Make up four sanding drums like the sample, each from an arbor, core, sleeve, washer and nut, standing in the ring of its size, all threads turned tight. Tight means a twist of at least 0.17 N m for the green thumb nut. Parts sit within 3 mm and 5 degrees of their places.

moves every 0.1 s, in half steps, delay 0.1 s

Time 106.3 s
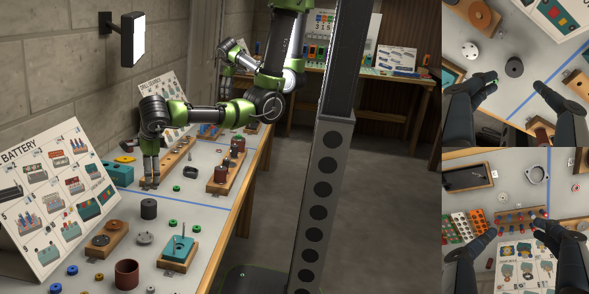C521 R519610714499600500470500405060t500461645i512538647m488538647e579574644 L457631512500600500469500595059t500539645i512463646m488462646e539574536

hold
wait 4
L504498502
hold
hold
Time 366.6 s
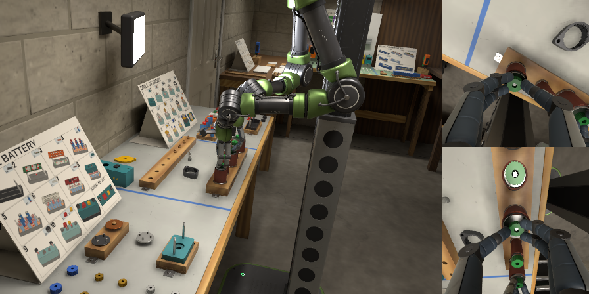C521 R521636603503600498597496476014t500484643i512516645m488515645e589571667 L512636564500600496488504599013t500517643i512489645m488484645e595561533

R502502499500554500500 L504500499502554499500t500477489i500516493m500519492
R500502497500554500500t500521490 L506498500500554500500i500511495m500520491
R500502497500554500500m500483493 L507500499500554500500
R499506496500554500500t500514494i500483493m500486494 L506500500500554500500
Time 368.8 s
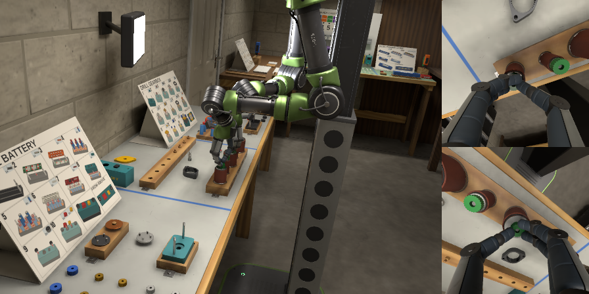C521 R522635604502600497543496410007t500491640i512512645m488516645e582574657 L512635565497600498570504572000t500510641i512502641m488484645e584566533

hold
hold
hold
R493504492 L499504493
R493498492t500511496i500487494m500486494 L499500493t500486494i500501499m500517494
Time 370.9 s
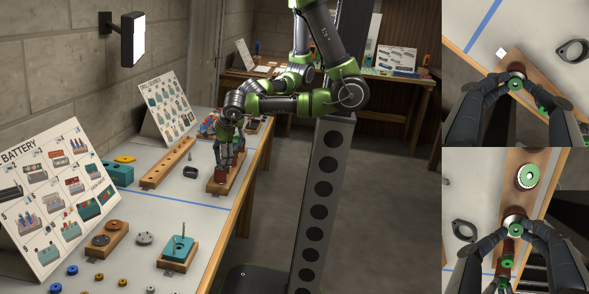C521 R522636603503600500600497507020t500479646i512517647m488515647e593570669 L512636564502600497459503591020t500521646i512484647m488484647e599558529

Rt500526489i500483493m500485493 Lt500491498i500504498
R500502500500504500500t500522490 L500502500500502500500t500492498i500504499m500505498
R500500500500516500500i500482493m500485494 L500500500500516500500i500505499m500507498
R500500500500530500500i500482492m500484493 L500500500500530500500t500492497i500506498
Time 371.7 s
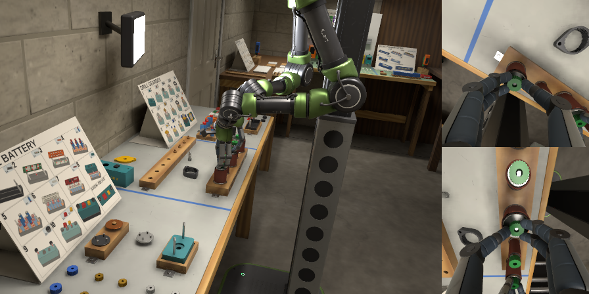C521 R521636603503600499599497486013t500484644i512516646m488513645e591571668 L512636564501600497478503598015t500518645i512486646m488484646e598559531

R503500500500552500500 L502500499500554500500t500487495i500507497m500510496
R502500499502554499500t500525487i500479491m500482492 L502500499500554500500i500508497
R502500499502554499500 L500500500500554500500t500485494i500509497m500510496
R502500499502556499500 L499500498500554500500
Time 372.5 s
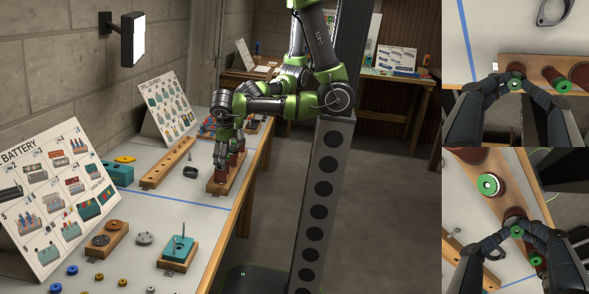C521 R522636604502600498577497436013t500484644i512513646m488516646e586573662 L512636565498600497533504594014t500517645i512486646m488485646e591563534

R495500494500554500500 L500500497499554498500
R493500492500552500500 L499500498502550499500t500481492i500515494m500513495
R491500492500540500500i500487494m500474488 L497500500502538499500t500480491i500517493
R491500492 Li500519492m500512495
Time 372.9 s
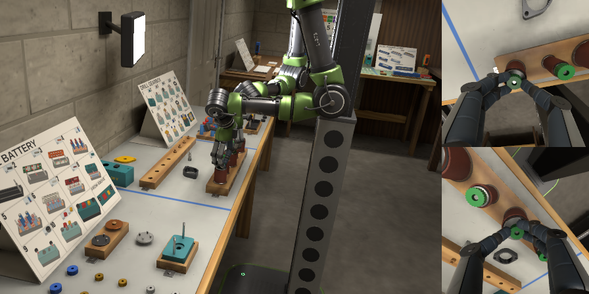C521 R522636604502600497557496418012t500485644i512511645m488518647e583573659 L513636564498600497557504582013t500516645i512483646m488488646e587565534

hold
Lt500479490i500521491m500512494
hold
Lt500477489i500522490m500513494
hold
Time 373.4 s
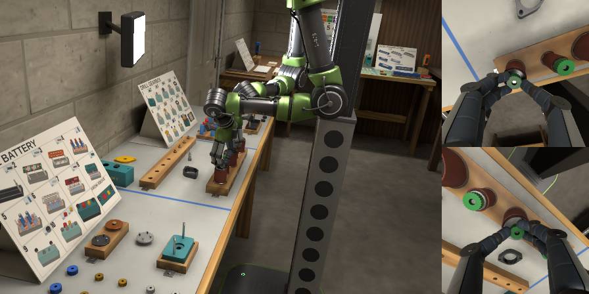C521 R522636604502600497551497414012t500485644i512511645m488518647e582573658 L513636564498600497562503578013t500516644i512483646m488488645e586566534

Lt500476488i500524490m500514494
R491500492498504501500i500488495 L493500501500504500500t500475487i500524489m500515493
R491500492498516501500 L494500500500516500500
R492500494498528501500 L494500500500528500500
R492500494498526501500 L494500500500528500500
Ri500489495m500473487 L493500501i500526488
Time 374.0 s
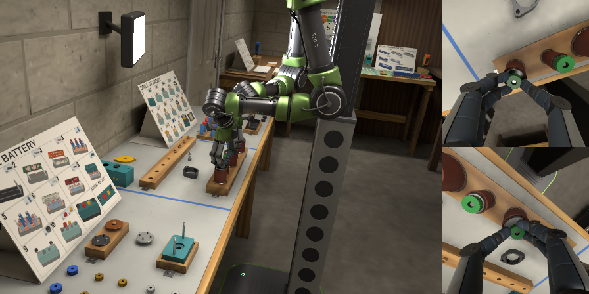C521 R522636604502600497544496410012t500485644i512510645m488518647e582574657 L513636564498600497568503573013t500516644i512483646m488489645e585566534

hold
hold
hold
Rt500519491i500493497m500479491 Lt500481492i500521492m500509496
R489500494500502500500t500507498i500498499m500492498 Lt500494498i500507498m500503499
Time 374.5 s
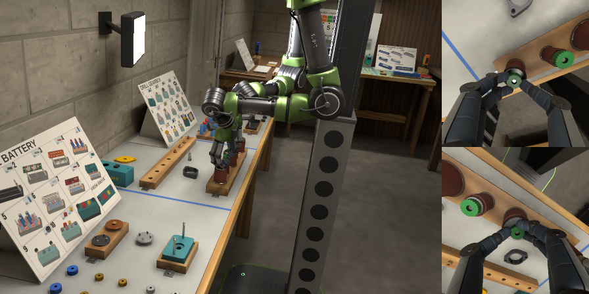C521 R522636604502600497540497408012t500485644i512510645m488518647e582574657 L514636564498600497572503569012t500515644i512482646m488490645e584566533

Rt500499500i500501500m500501500 Lt500501500i500499500m500499500
Rt500498500i500502500m500502500 Lt500502500i500498500m500498500
R489500494t500497500i500503500m500503500 Lt500503500i500497500m500497500
Rt500497500i500503500m500504500 Lt500503500i500497500m500497500
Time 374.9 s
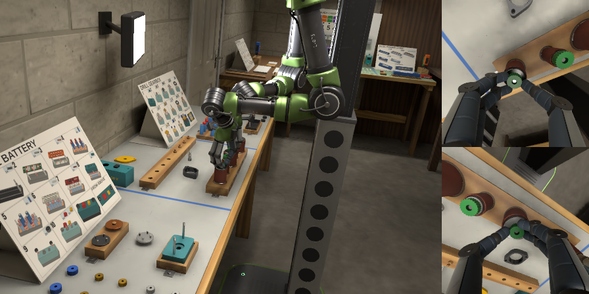C521 R522636604502600497539497408017t500482644i512512645m488520647e581574656 L513636564498600497572503569017t500518644i512480647m488488645e584566533

Ri500503500 Lm500498499
Rt500498500i500503500m500503500 Li500499500
R496500498m500501500
R503498500501500502500m500499500 L500498500503500497500t500500499
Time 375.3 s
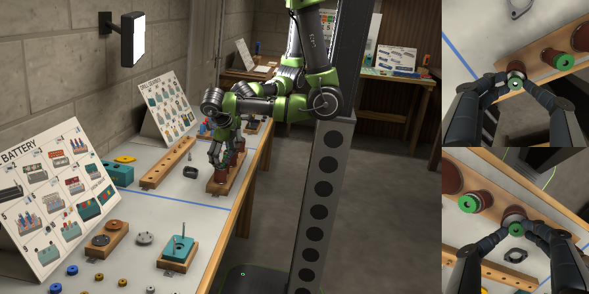C521 R521636603502600497539497408024t500480644i512517645m488523647e581574656 L512636564498600498572503569023t500521645i512478647m488485645e584567533

R504496502504492505500i500498499 L502496499505492496500
R506496500504454505500t500501500 L500496500505454496500t500499499
R503496500503408503500i500497499 L500496500503410497500
R502498499501372502500 L500498500502372499500
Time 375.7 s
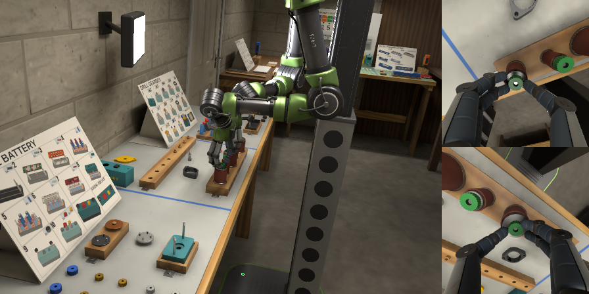C521 R521636603500600499548499413023t500480644i512517645m488522647e581574656 L512636564499600499565501576023t500521644i512478647m488484645e584567535

R502498499501354502500i500497499 L500498500502354499500
R502500499500346503500i500496499 L500498500501346502500t500498500
R502500499500352503500t500498501i500503501m500496500 L500500500501352502500t500503502i500504500m500496502
R499500498498388501500t500498501i500504502m500495500 L498498501500390503500t500504502i500505500
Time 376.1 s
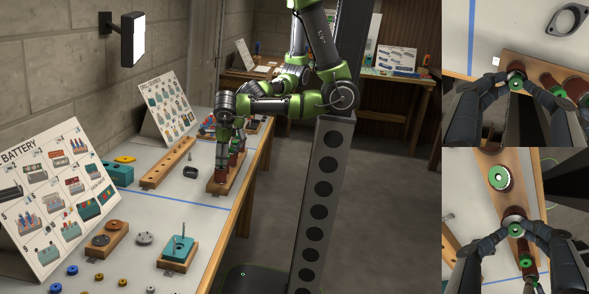C521 R522636603502600500595498469022t500480644i512516645m488522647e587572665 L512636564501600499495501600023t500521644i512478647m488484645e594562536

R497498497497434500500m500495500 L498500501497434503500i500505500
Rm500495500 Li500505500
R497500500m500495500 L499502498497490500500i500505500
R498502501499498498500t500501500i500499500m500499500 Lt500495499i500503499m500504499
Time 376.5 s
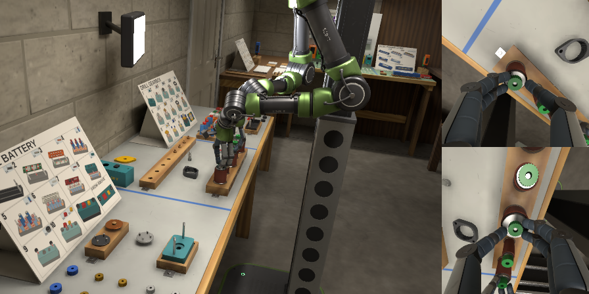C521 R522636603502600500600498507023t500478645i512520647m488516647e592570670 L512636564501600498458502591025t500525646i512484647m488481647e600558530

Rt500511496i500491497m500493497 Lt500484495i500510496m500512496
Rt500521491i500483494m500485493 L501500502500502500500t500474489i500518492m500520492
R500500500500504500500t500526487i500479491m500479490 L501500502500504500500t500477489i500518492m500518493
R500498500500516500500t500518492i500485494m500484493 L501498502500516500500t500484494i500513495m500515495
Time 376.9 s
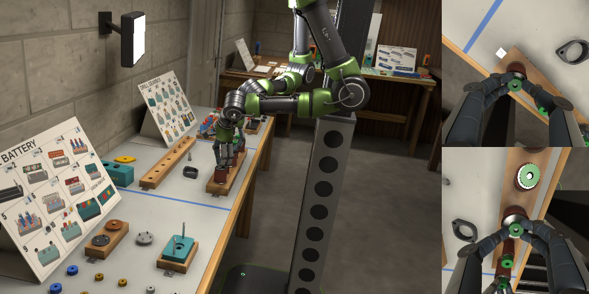C521 R522636603503600500600497507015t500483643i512516646m488514646e593570670 L512636564501600498458503591014t500517644i512488645m488485645e599558529

R500498500500530500500t500515494i500487495m500486494 L500498500500530500500
R500498500500540500500 L500498500500542500500
R500498500500548500500 L500498500500548500500t500483493m500515494
R500498500500550500500t500516494i500486495m500485494 L501500502500552500500t500480491i500515494m500517493
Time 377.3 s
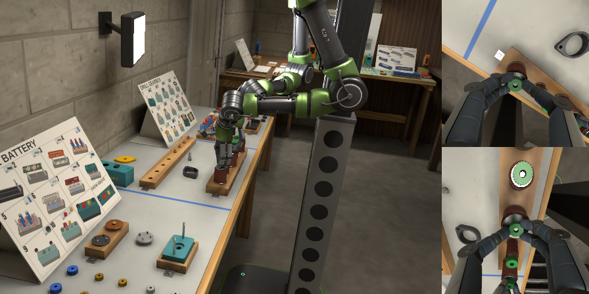C521 R521636603503600499600497492014t500483643i512516646m488514646e592571669 L512636564501600497472503596014t500518644i512489645m488486646e598559531

R500498500500552500500t500519492i500484494m500483493 L501500502500554500500t500477489i500517492m500519492
R500500500500552500500t500521490i500482492m500481491 L501500502501554502500t500476488i500518491m500520491
R499500498500554500500t500522489i500481492m500480491 L501500502500554500500
R499500498500554500500 L500498500500554500500
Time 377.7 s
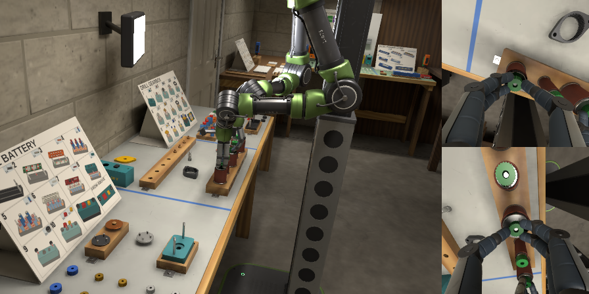C521 R521636603502600498594497466013t500484643i512515646m488513645e589572666 L512636564500600497499503600013t500518644i512489646m488486646e595561534

R499500498500554500500 L500498500500554500500
R500500497500554500500 L500498500500554500500
R499500496502554499500 L497500500502554499500t500477489i500522490m500518492
R496502495502554499500t500520492m500476489 L497500500502554499500
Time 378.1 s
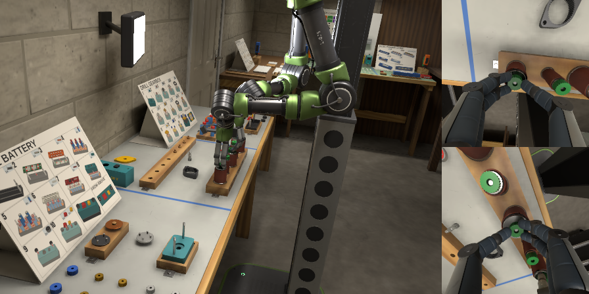C521 R522635603501600498579498439007t500489640i512512645m488514646e586573663 L513636564499600497529503596014t500517643i512486646m488487645e591563535

R495506497500554497500t500517493m500479491 L496500501502554499500
R493508498499554498500 L498500501500554500500
R494508500500552500500 L498500501500552500500
R494508500500540500500 L498500501500538500500
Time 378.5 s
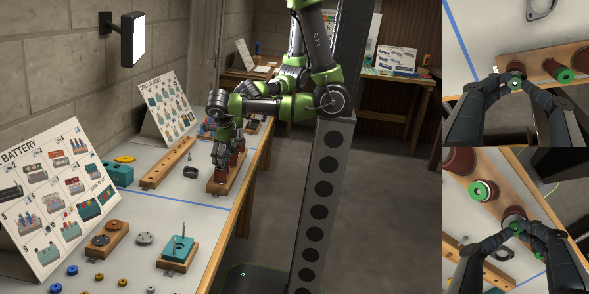C521 R522635603502600498562497422007t500488641i512512645m488512646e583573660 L513636564498600498552503586013t500517643i512486646m488488645e588565535

Li500524488m500515493
hold
hold
hold
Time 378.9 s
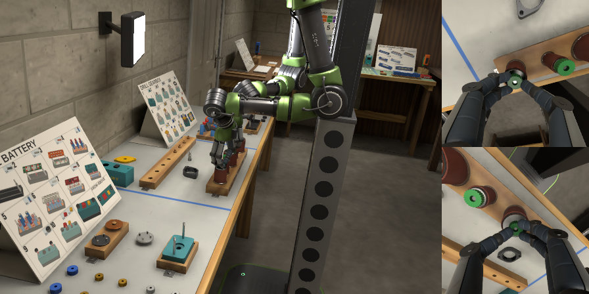C521 R522635603501600498552498415007t500488641i512512645m488513646e582574658 L513636564498600498562503579013t500517643i512485647m488489645e586566534

Lt500478490i500526487
L494500502
hold
R493510498497506500500 L494500502500504500500
R493510498497518500500 L494500502500516500500
R493510498499530498500 L495500504500528500500
R493510498500528500500 L495500504502526499500
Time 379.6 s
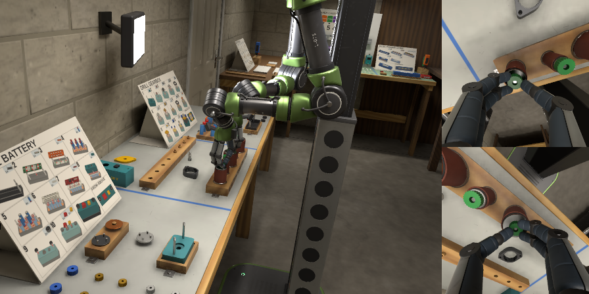C521 R522635603501600498549497413007t500488641i512512645m488513646e582574657 L513636564498600498565503576013t500517643i512485647m488489645e585566534

L494500502502518499500
L493500504t500479490i500528486
R492510497497506500500
hold
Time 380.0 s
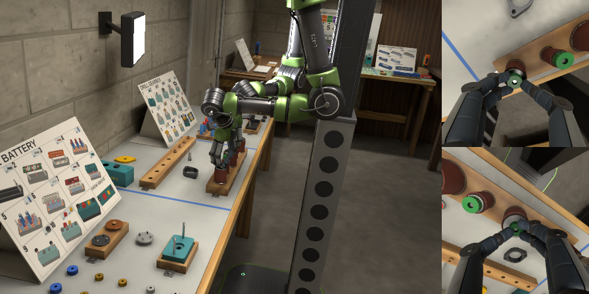C521 R522635603501600499540498409007t500488641i512512645m488513646e581574656 L513636564498600498572502570013t500517643i512484647m488490645e584567534

L494500505500502500500
hold
hold
R492504497 L493500504500478500500
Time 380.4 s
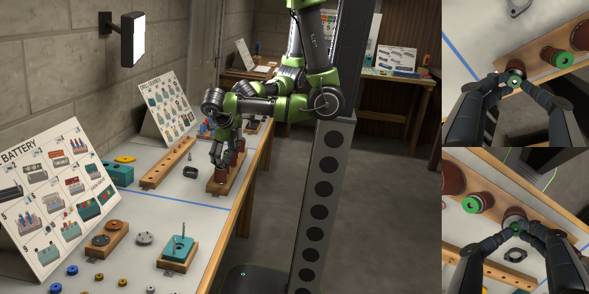C521 R522635603502600499540498408007t500488641i512512645m488513646e581574656 L513636564498600498572503569013t500516643i512484647m488490645e584567534

R492500497t500511496i500490495m500487494 L493500504501458502500t500484494i500522490m500510496
R492498497t500499501i500502499m500499498 L493500504501458502500t500495498i500508497m500503498
Rt500490504i500509501m500508500 Lt500501500i500499500m500499500
R496504498500502503500t500488504i500511501m500509501 L494498502t500502500i500497500m500498500
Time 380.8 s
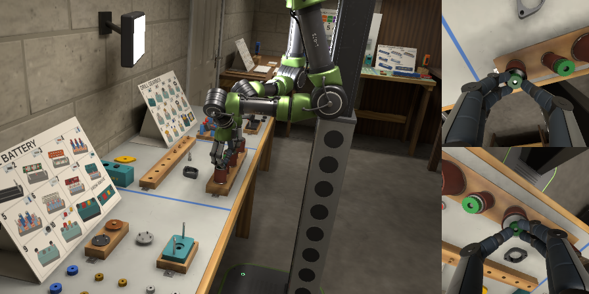C521 R522635603502600498540498408007t500489641i512512645m488514645e581574656 L513636564498600498560503580014t500518644i512484647m488489645e586566534

R500510500503494503500t500486505i500512502m500509502 L494496502t500503500i500496500m500497500
R504512502503454503500t500494502i500505501m500504501 L494492502t500503500i500496500m500496500
R504508502501410502500t500499500m500501500 L497488503t500509501i500492500m500487501
R504502502501372502500i500499500 Lt500511501m500486500
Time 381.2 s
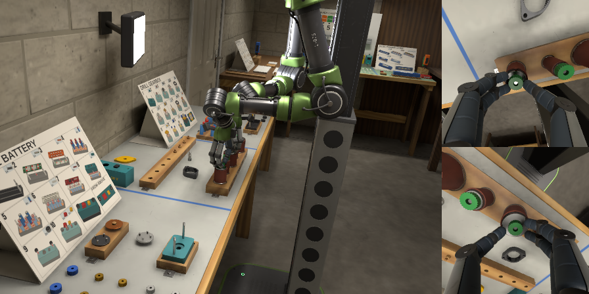C521 R521636603500600499548499413030t500476646i512523647m488522647e581574656 L512636564498600498557503582023t500522644i512479647m488484646e586565534

R503500500500354503500 Lt500507501m500489501
R503500500500346503500 Lt500500501m500496501
R502500499500350503500t500504500i500496500m500496500
R499500498499388498500t500505500i500496500 Lm500501500
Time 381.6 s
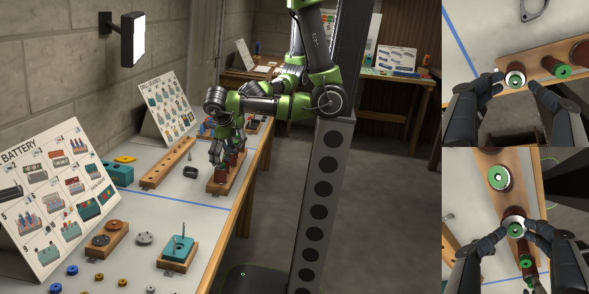C521 R522636603502600500598498479027t500477646i512521647m488521646e589571668 L512634565498600498557503582038t500528645i512474647m488473647e587565534

R497500500496434495500t500508497i500494498m500494498
R497500500498472494500t500518492i500488495m500488495
Rt500526487i500481492m500482492
R502500499
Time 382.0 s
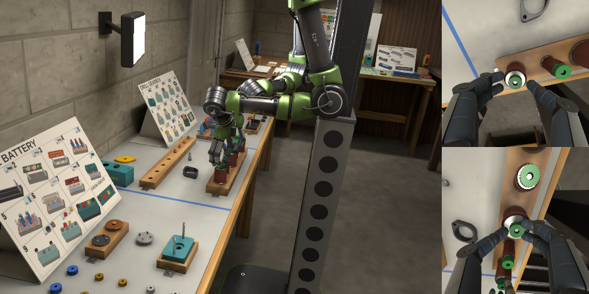C521 R521636603504600500600496507019t500481644i512517645m488516645e593570669 L512635565498600498557503582037t500527646i512474647m488473647e587565534

Rt500526488i500481493m500482493
Rt500526487i500482493 L503498500
R504500499499504498500
R504500499499516498500
R504500499499530498500
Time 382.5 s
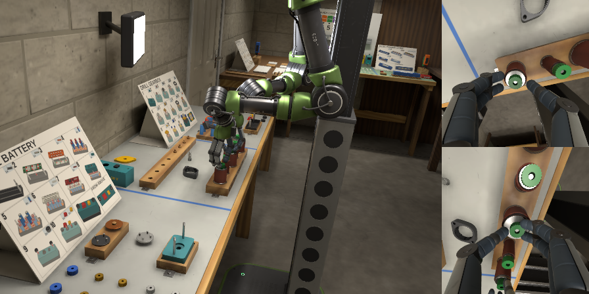C521 R521636603504600500600496507018t500480644i512516645m488516645e593570669 L512634565498600498557503582037t500527646i512474647m488473647e587565534

R503500497499542498500
R503498497500550497500
R503500497500554497500m500484493
R503500500500556497500t500527487m500485494
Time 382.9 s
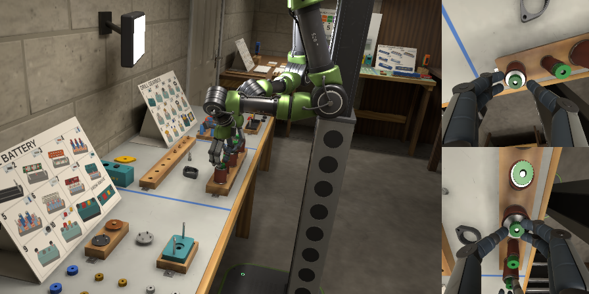C521 R521636603503600498600497491019t500480644i512517646m488515645e591571668 L512634565498600498557503582037t500527646i512474647m488473647e587565534

R504500502502556499500m500486494
R504500505502558499500i500479491m500489495
R505500506503558497500m500492496
R507500508500558497500t500525488m500496499
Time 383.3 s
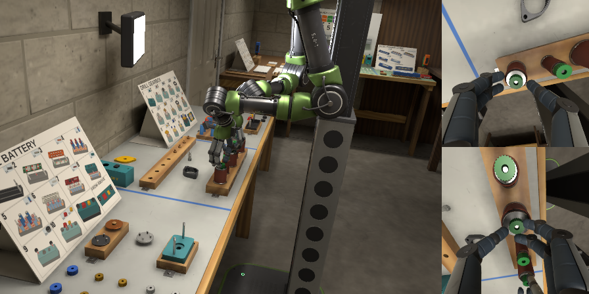C521 R520636602503600497593496464013t500482644i512520646m488503640e588572665 L512634564498600498557503582037t500527646i512474647m488473647e587565534

R505502506500556497500t500520490i500476490
R505502503500556497500t500520491
R507504502502556499500t500516493i500474489m500498500
R507506502502556499500t500516493i500476490m500497499
